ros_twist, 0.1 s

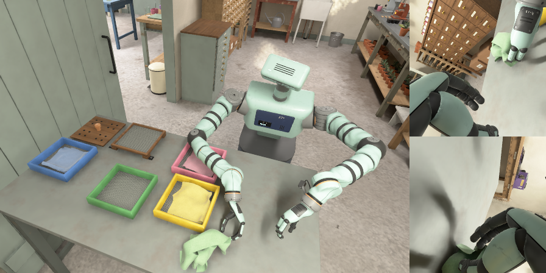R 757 -74 37, 69 -33 -64, 43 90 0, 27, tips 13 20 104, 18 59 105, 4 60 105. L 736 109 127, 24 0 -97, -69 71 -17, 34, tips 12 -16 105, 18 -63 105, 4 -63 106. Base. Camera 1224 -42 858, -74 -22 -63, -32 95 4

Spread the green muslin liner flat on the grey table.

right_twist: {linear: {x: 0.007, y: 0.000, z: -0.009}, angular: {x: 0.00, y: 0.00, z: 0.00}}
right_gripper: {position: 0.028}
right_thumb: {thumb_x: 0.000, thumb_y: 0.000, thumb_z: 0.000}
right_index: {index_x: 0.000, index_y: 0.000, index_z: 0.000}
right_middle: {middle_x: 0.000, middle_y: 0.000, middle_z: 0.000}
left_twist: {linear: {x: 0.000, y: 0.000, z: 0.000}, angular: {x: 0.00, y: 0.00, z: 0.00}}
left_gripper: {position: 0.034}
left_thumb: {thumb_x: 0.000, thumb_y: 0.000, thumb_z: 0.000}
left_index: {index_x: 0.000, index_y: 0.000, index_z: 0.000}
left_middle: {middle_x: 0.000, middle_y: 0.000, middle_z: 0.000}
cmd_vel: {linear: {x: 0.000, y: 0.000}, angular: {z: 0.00}}
